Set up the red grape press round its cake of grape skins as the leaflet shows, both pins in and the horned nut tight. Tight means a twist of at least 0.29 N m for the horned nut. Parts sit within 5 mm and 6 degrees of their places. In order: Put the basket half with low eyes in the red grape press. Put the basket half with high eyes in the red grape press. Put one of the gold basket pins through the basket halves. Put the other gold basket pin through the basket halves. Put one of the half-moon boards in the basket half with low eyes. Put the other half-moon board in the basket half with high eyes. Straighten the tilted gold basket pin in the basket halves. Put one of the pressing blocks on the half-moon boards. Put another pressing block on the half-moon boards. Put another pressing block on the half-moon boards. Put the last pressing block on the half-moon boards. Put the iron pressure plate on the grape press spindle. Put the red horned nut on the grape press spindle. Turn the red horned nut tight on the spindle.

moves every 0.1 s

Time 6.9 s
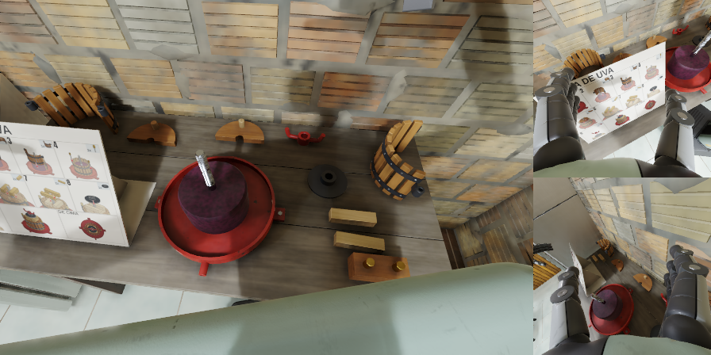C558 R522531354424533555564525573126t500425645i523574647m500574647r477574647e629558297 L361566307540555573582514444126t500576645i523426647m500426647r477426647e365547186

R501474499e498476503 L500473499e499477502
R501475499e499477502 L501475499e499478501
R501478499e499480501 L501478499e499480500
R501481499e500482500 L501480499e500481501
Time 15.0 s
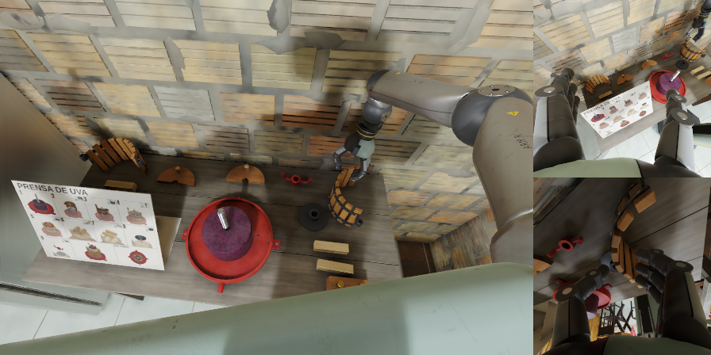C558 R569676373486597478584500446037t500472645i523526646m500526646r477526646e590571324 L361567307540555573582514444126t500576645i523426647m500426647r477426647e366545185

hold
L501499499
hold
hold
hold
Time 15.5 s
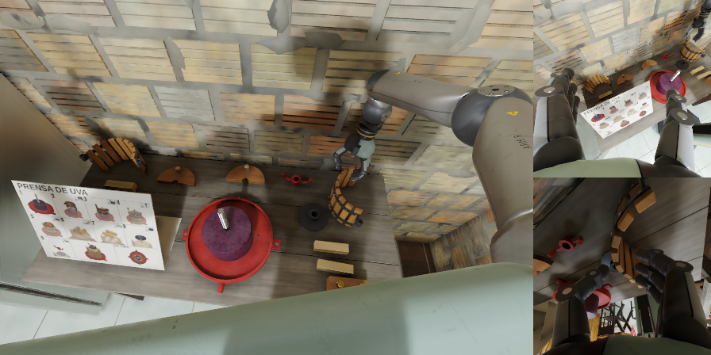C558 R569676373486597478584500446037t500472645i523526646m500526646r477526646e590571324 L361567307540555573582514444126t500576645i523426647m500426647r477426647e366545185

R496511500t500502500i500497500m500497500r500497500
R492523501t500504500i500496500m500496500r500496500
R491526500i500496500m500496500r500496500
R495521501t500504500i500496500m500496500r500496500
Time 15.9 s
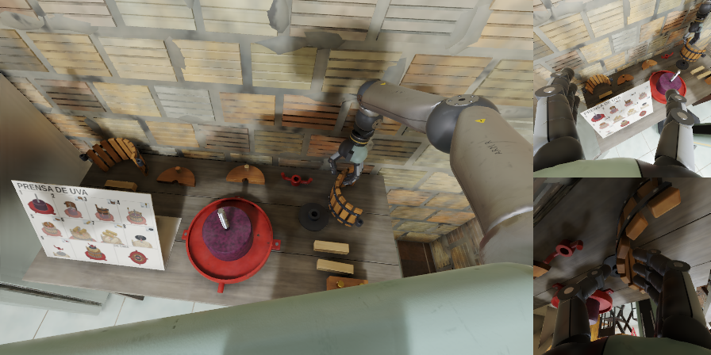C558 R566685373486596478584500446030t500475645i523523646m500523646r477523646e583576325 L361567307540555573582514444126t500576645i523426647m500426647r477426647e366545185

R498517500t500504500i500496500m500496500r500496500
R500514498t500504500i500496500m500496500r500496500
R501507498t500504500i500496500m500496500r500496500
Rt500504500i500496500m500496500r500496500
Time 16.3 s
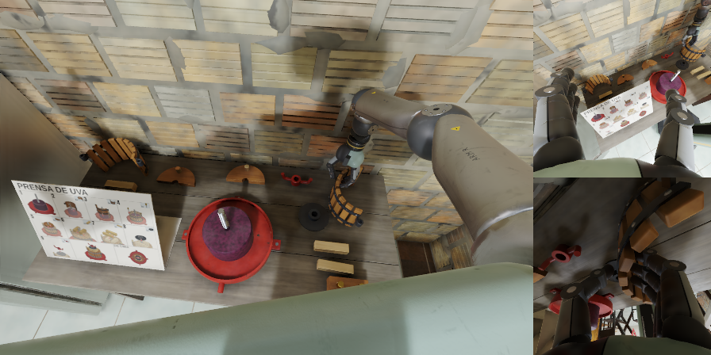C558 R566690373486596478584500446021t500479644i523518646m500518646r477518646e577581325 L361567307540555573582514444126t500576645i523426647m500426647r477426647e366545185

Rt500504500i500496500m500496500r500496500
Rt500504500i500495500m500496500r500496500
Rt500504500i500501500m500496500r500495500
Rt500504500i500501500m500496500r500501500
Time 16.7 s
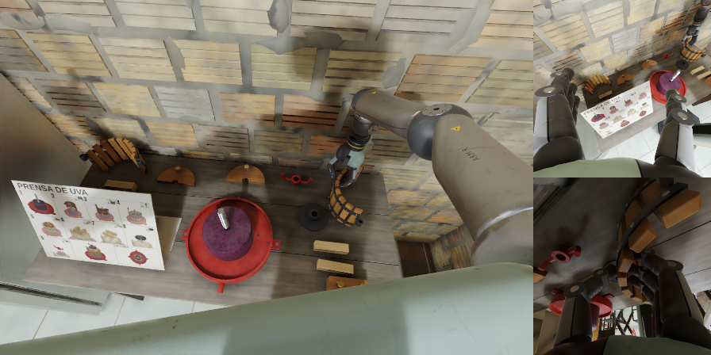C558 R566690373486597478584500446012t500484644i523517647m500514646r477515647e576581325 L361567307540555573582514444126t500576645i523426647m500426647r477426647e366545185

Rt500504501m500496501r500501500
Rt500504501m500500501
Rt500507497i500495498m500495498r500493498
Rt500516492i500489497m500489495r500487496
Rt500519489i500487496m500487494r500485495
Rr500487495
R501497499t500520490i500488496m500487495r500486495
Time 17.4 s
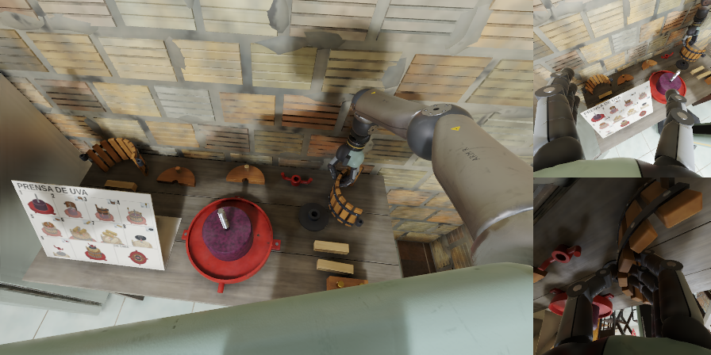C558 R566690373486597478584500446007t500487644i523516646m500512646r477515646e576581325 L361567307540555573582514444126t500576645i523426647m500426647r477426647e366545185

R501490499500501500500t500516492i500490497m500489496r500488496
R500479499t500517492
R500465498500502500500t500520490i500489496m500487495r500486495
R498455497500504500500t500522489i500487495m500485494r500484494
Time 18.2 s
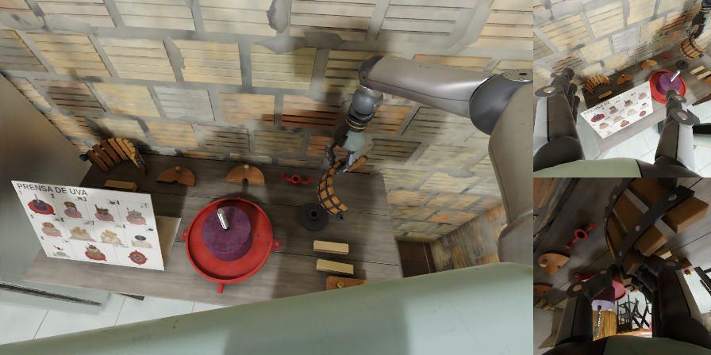C558 R555663371483596479572497430007t500488644i523515647m500512647r477515647e594562324 L361567307540555573582514444126t500576645i523426647m500426647r477426647e366545185

R460464488495518499500e497478503
R461465488495518500500e496481504
R460464487495518500500e494480505
R460464488496518500500e494483504
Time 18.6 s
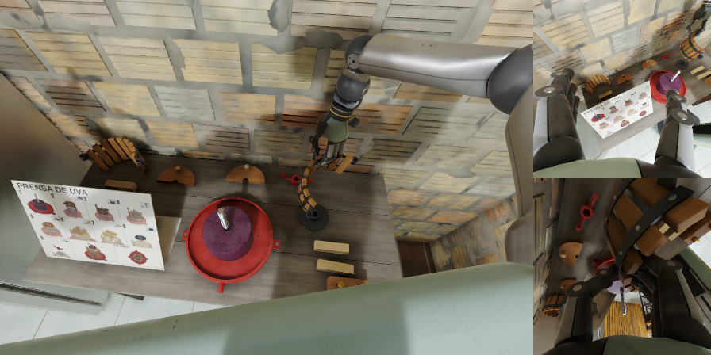C558 R538648366479595478550492414007t500488644i523516647m500513647r477515647e594553325 L361567307540555573582514444126t500576645i523426647m500426647r477426647e366545185

R460465488496518501500e492485504 Le500501502
R459466488495518501500e490484504
R459466489495517501500
R459467488496517501500
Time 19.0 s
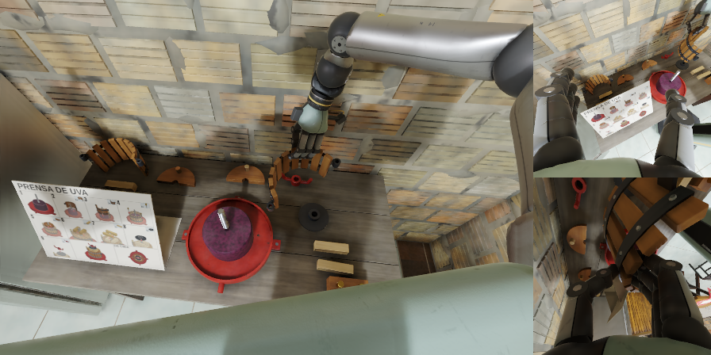C558 R519634361473594480526487404007t500488644i523516647m500513647r477515647e591547326 L361568307540555573582514444126t500576645i523426647m500426647r477426647e366545185

R459468487496517501500
R459467488496516502500
R459468488496516502500
R458469487496516502500t500521489i500486495m500483492
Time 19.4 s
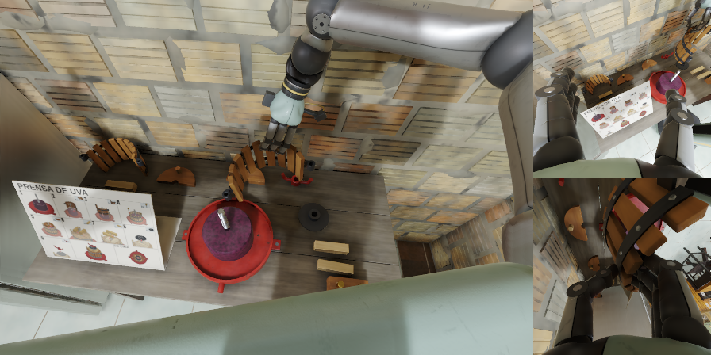C558 R500621356467593483501482402007t500488644i523516647m500513647r477515647e586545328 L361568307540555573582514444126t500576645i523426647m500426647r477426647e366545185

R455474487496518503500
R456485487497519503500e480503505
R464509488497517503500e485513505
R473531490497516503500e488525505
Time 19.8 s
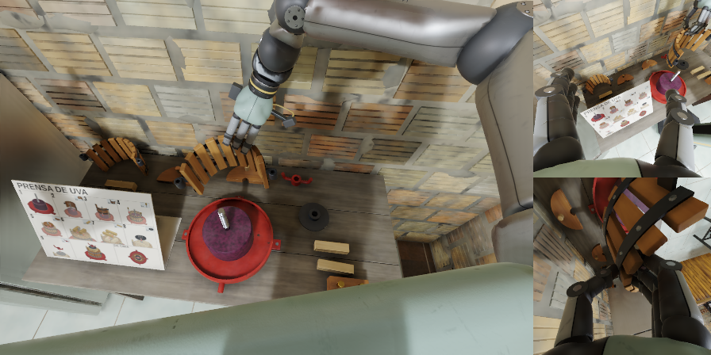C558 R481616351460591489476478405007t500488644i523516647m500512647r477515647e579547330 L361567307540555573582514444126t500576645i523426647m500426647r477426647e366545185

R485546494497512502500e492532501
R494552496498509502500e495533500
R500553498499506502500e500532497
R502551498500505502500e500531496
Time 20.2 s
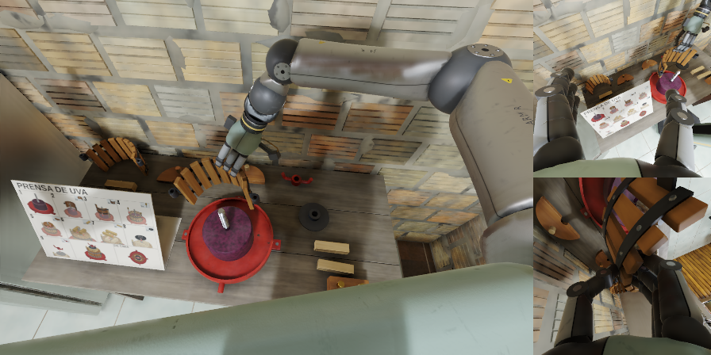C558 R476638350457590492463474411007t500488644i523516647m500513647r477515647e576561330 L362567307540555573582514444126t500576645i523426647m500426647r477426647e366545185

R502542498500504502500e500529495
R502534498500503501500e499526495
R502518499
hold
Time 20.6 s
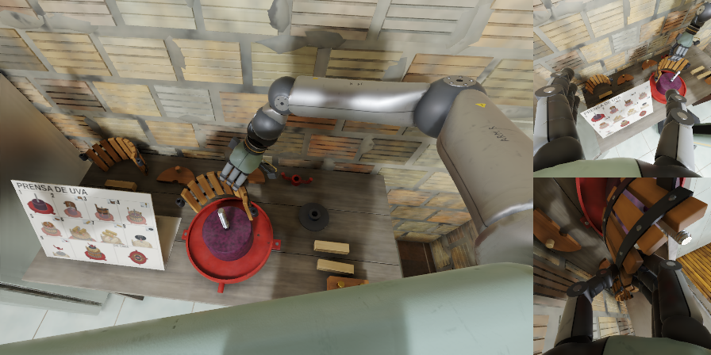C558 R476653349456590494459474413007t500488644i523516647m500513647r477515647e576571329 L361567307540555573582514444126t500576645i523426647m500426647r477426647e366545185

hold
hold
hold
R502498499t500520490m500482491r500482492
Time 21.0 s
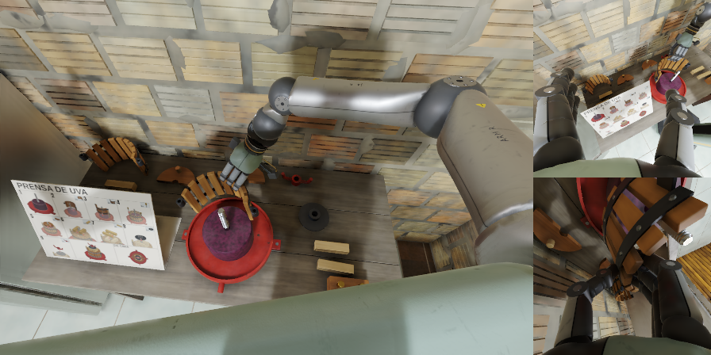C558 R476653350456590494459474412007t500488644i523516647m500513647r477515647e576570329 L362567307540555573582514444126t500576645i523426647m500426647r477426647e366545185

R502498498499500502500
R503497498
hold
hold
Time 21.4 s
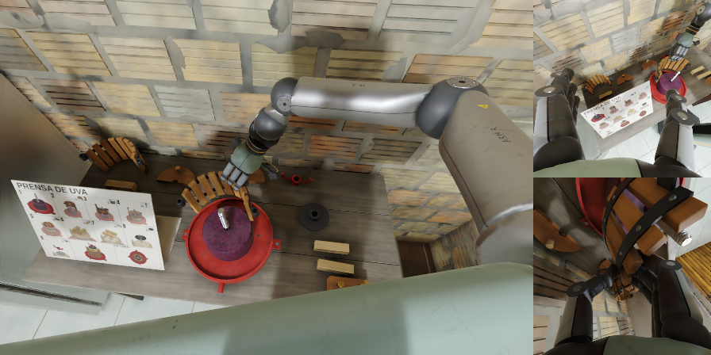C558 R476653349455589494459474413007t500488644i523516647m500512647r477515647e577571328 L362567307540555573582514444126t500576645i523426647m500426647r477426647e366545185

hold
R505509497499497504500
R509521495498495507500
R511527494497495506500
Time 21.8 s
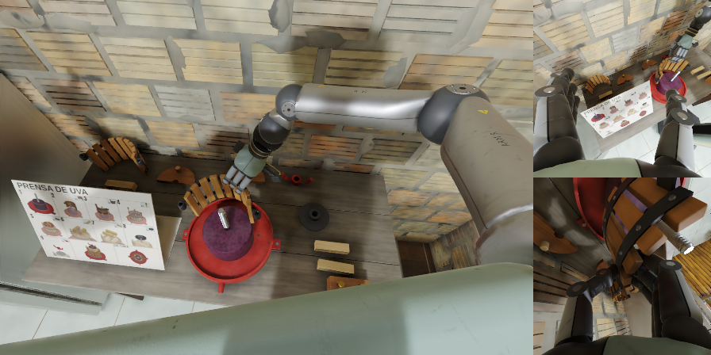C558 R478658349452587491464471411007t500487644i523515647m500512647r477515647e579574327 L362567307540555573582514444126t500576645i523426647m500426647r477426647e367545185

R508527495498496505500
R504528494
R502528493
R501525494
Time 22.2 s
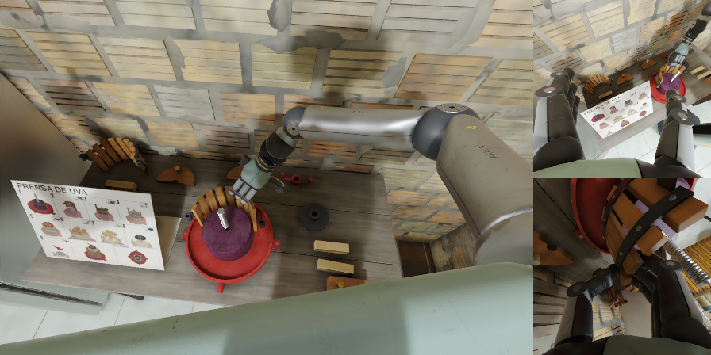C558 R479671346449585488468468411007t500487644i523515647m500512647r477515647e579581324 L361567307540555573582514444126t500576645i523426647m500426647r477426647e366545185

R501523495
R501517496
R502512497
R502505498
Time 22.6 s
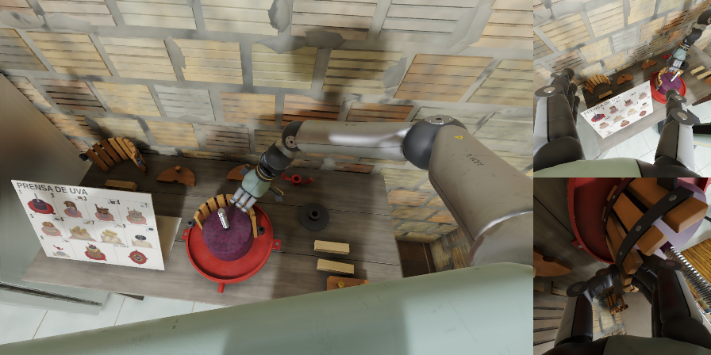C558 R479680345449585488468468411007t500487644i523515647m500512647r477515647e577586323 L362567307540555573582514444126t500576645i523426647m500426647r477426647e366545185

hold
R501497499
hold
hold
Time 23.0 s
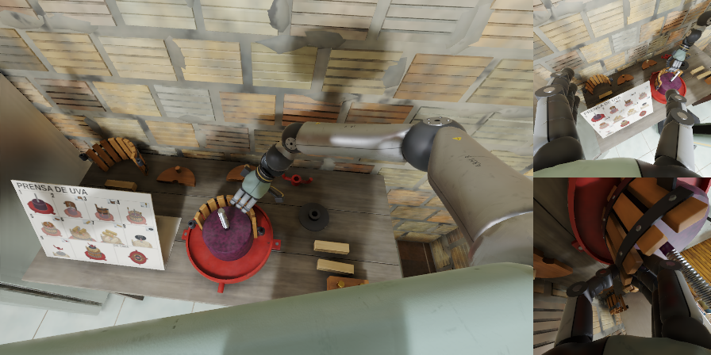C558 R479681345449585488468468411007t500487644i523515647m500512647r477515647e577586323 L362567307540555573582514444126t500576645i523426647m500426647r477426647e366545185

hold
hold
R501497499
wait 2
Rt500520491m500481490
hold
R502499499
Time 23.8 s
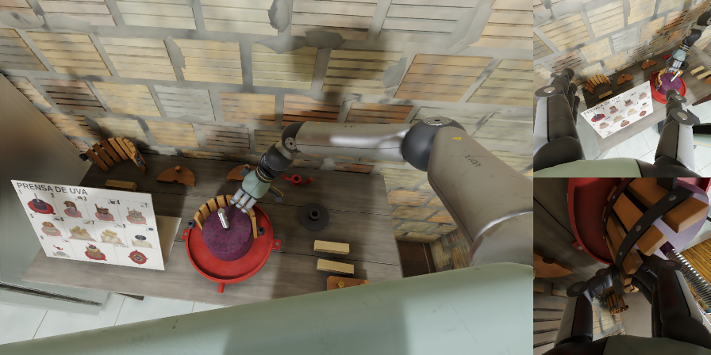C558 R479681345449585488468468411007t500487644i523515647m500512647r477515647e577586323 L362567307540555573582514444126t500576645i523426647m500426647r477426647e366545185

R503501499
R503503499500500502500
R503503499
R502502499
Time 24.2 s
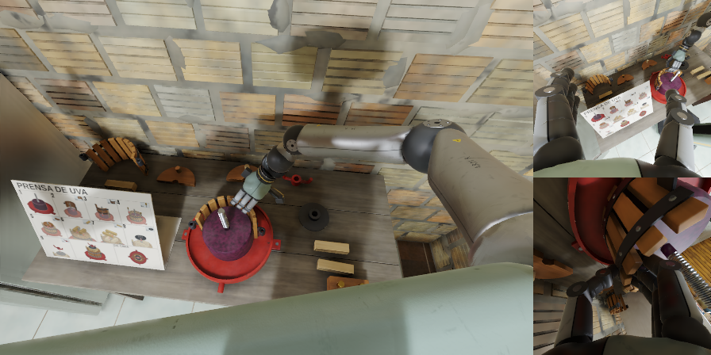C558 R480682345448585488469468411007t500487644i523515647m500512647r477515647e577587322 L362567307540555573582514444126t500576645i523426647m500426647r477426647e366545185

hold
R502501499
hold
hold
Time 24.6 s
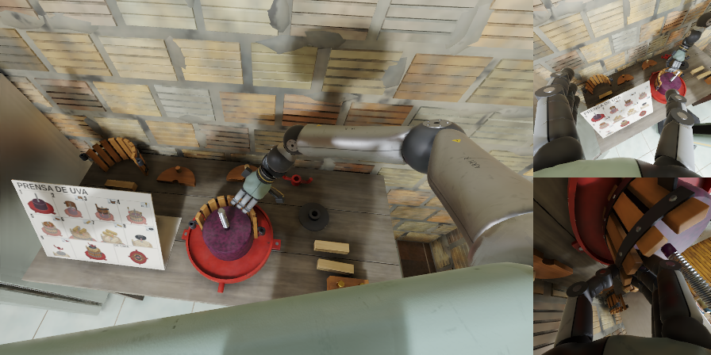C558 R480682346448584488469468411007t500487644i523515647m500512647r477515647e577587322 L362567307540555573582514444126t500576645i523426647m500426647r477426647e366545186

R501498499
hold
hold
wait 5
R501499499500500500500t500514494i500491496m500487493r500487494 L505510503497500501500
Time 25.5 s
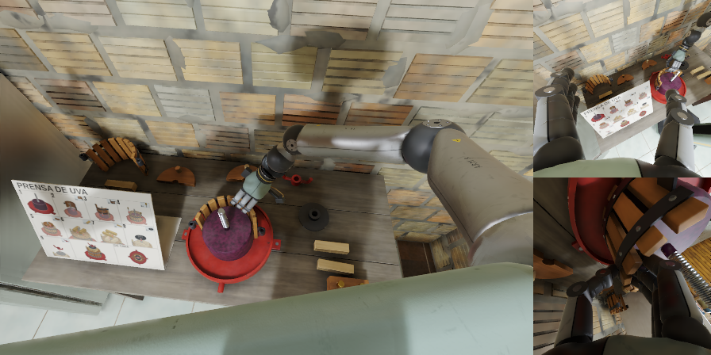C558 R479682345448585488468468411007t500487644i523515647m500512647r477515647e577587322 L361567307540555573582514444126t500576645i523426647m500426647r477426647e366545186

Rt500504498i500497499m500496498r500496498 L508523509492499502500
Rt500499500i500501500m500501500r500501500 L511535514489499503500
L513543516487498504500
Rt500499500i500501500 L514545517486498505500
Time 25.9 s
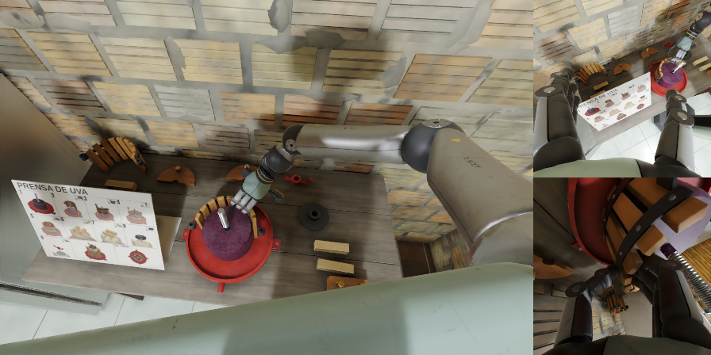C558 R479682345448585488468468411011t500485644i523517647m500514647r477517648e577587323 L365582313537567565582509444126t500576645i523426647m500426647r477426647e362544194

R502498500t500499500m500500499r500500499 L514546517486499506500
R502489499t500497500i500503500m500503500r500503500 L514546517486499506500
R502478499t500492500i500507499m500509499r500506499 L514546517487499506500
R502465499500501499500t500492500i500505499r500506499 L514546517487500506500
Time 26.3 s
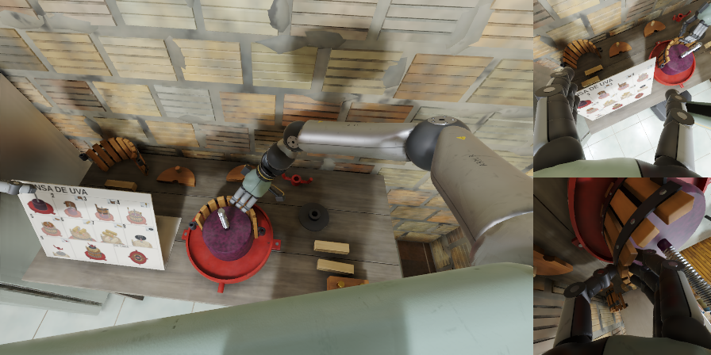C558 R480678345448585488468468411017t500482644i523520647m500517647r477519647e579585323 L371603320530582549583504444126t500576645i523426647m500426647r477426647e357546210

R505458499501502499500t500494501i500502500m500505500r500503500 L513544516487500506500
R517459501502505497500m500501500 L511539512490499505500
R532467502503509494500i500499500r500499500 L508530507494499504500
R542473502504511493500 L504516502497500502500
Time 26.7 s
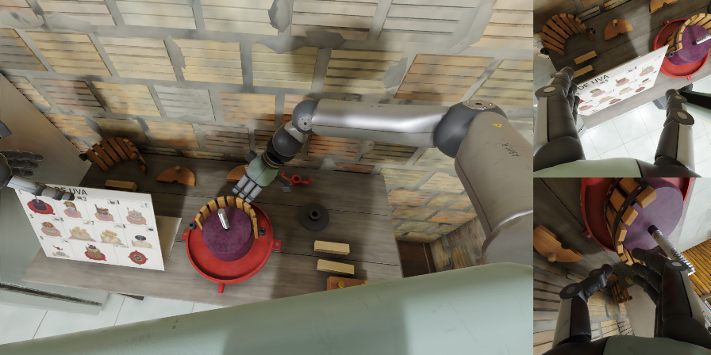C558 R487661346452588495459473413028t500477645i523522647m500522647r477523647e589577322 L375621326524590536583500444126t500576645i523426647m500426647r477426647e355551225

R546478502505513494500
R547483502505513494500e532483489
R546485503505513494500 L502498499
R546487504506514494500
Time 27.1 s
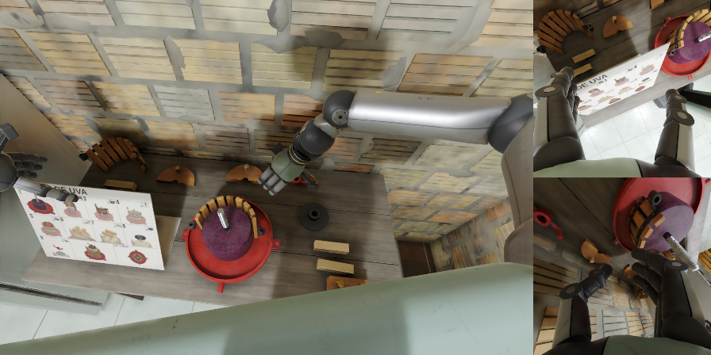C558 R507653348461591511441484421028t500476645i523522647m500522647r477522647e604569318 L374622326524590535583500444126t500576645i523426647m500426647r477426647e355552227

R547489505506515495500
R547491504506515496500
R546494503507514496500
R537500502506512497500
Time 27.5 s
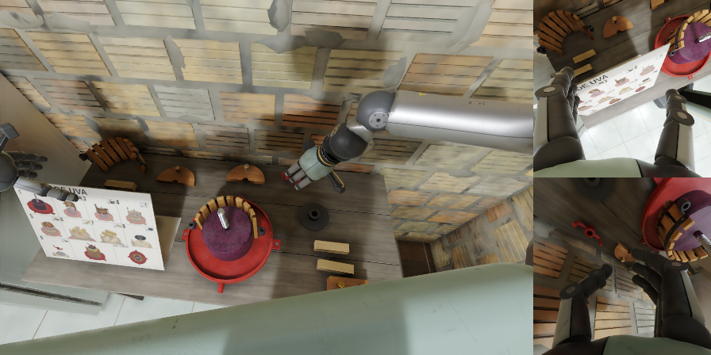C558 R527649351472592528424496435028t500476645i523522647m500522647r477522647e617566308 L374622326524590535583500444126t500576645i523426647m500426647r477426647e355552227

R527505502504509498500
R514504501503505499500
hold
R500500499
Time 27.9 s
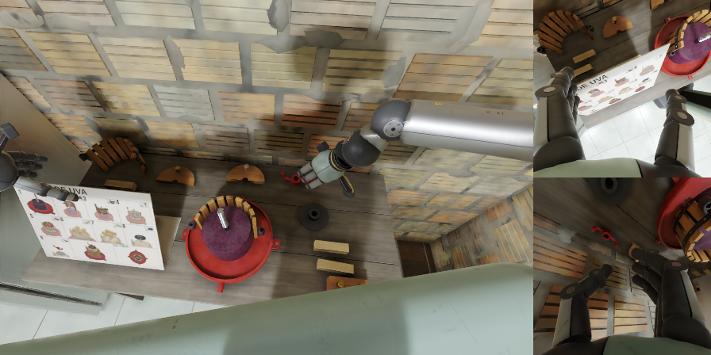C558 R534651352476591535418500442028t500476645i523522647m500522647r477522647e621566304 L374622327524590535583500444126t500576645i523426647m500426647r477426647e355552227

hold
hold
hold
hold
L502498498
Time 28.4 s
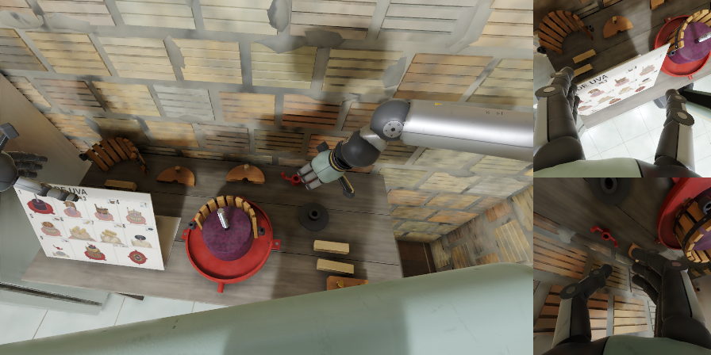C558 R534651352476591535418500442028t500476645i523522647m500522647r477522647e621566304 L374622326524590535583500444126t500576645i523426647m500426647r477426647e355552227

R500500499
hold
hold
hold
B500504497
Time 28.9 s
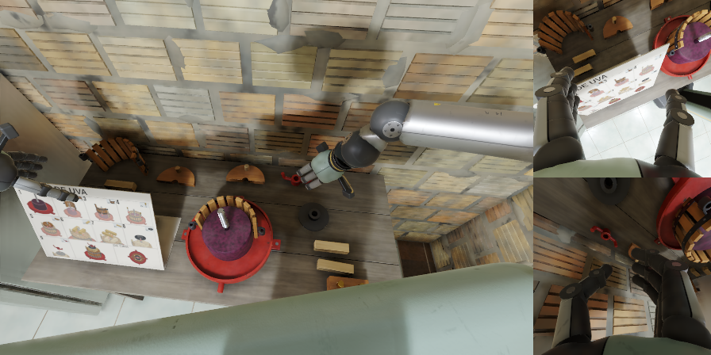C558 R534651352476591535418500442028t500476645i523522647m500522647r477522647e621566304 L375622326524590535583500444126t500576645i523426647m500426647r477426647e355552227

B500512490
B500522480
B500531472
B501539466
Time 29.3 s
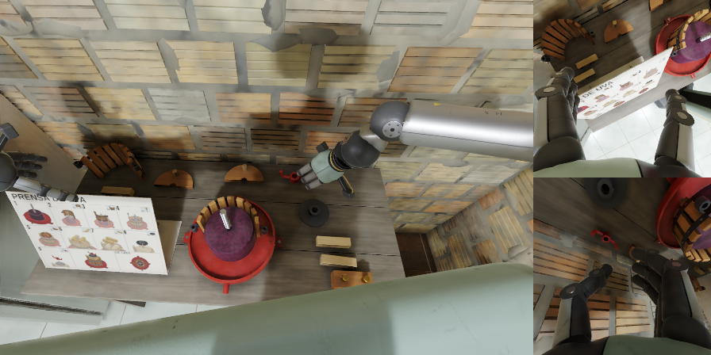C558 R534651352476591535418500442028t500476645i523522647m500522647r477522647e620566306 L374621326524591535583500444126t500576645i523426647m500426647r477426647e355552225

B502546459
B502552453
B502558449
L500499499 B502560447
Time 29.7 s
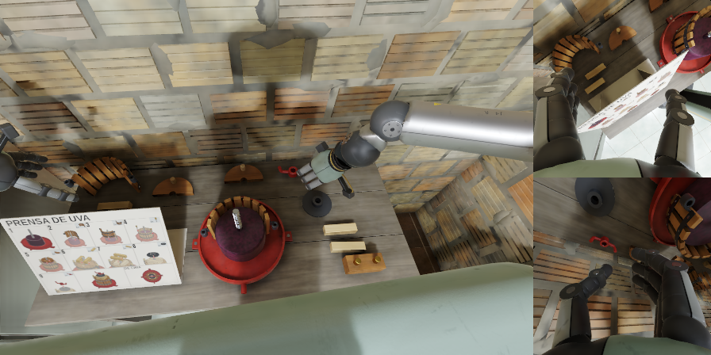C558 R534651352476591535418500442028t500476645i523522647m500522647r477522647e622566307 L374622326524591535583500444126t500576645i523426647m500426647r477426647e357552225

B502562445
B502561446
B503559448
B503556450
